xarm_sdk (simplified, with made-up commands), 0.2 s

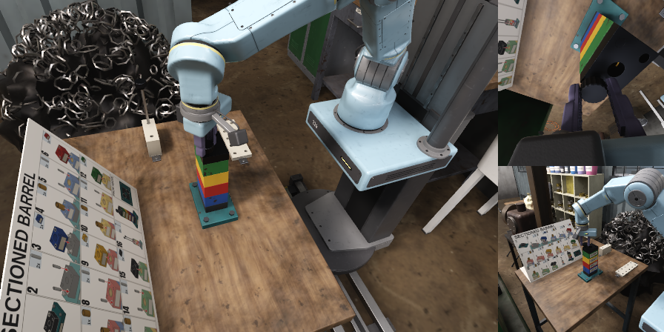R 600 160 228, 0 0 -100, -75 -66 0, 28. Base. Camera 707 621 667, -29 -63 -72, -93 35 7
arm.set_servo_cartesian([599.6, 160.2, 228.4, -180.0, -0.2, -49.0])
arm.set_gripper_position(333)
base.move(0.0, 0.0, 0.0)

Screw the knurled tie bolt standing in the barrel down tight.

arm.set_servo_cartesian([602.1, 155.0, 228.4, -179.6, 0.1, -76.0])
arm.set_gripper_position(220)
base.move(0.0, 0.2, 0.0)
